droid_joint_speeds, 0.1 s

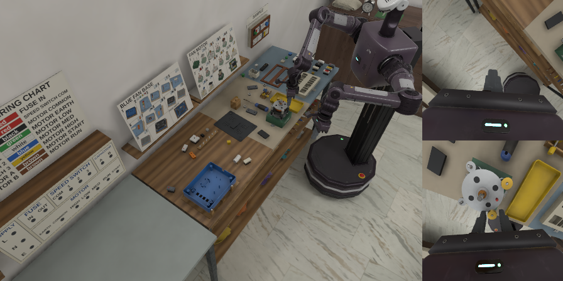R joints 117 -3 -136 83 -45 31 -165, 522 -2 145, 1 0 -100, -29 -96 0, 29. L joints 122 65 -120 101 -80 3 120, 512 375 237, 20 6 -98, -7 -99 -8, 0. Torso joints 757. Base. Camera 1092 1354 1440, -3 -65 -76, -99 12 -6

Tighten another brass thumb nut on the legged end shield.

[-0.01, -0.01, -0.01, -0.02, 0.01, 0.00, -0.01, 1.00, 0.00, 0.00, 0.00, 0.00, 0.00, 0.00, 0.00, 1.00, 0.000, 0.000, 0.000, 0.00]
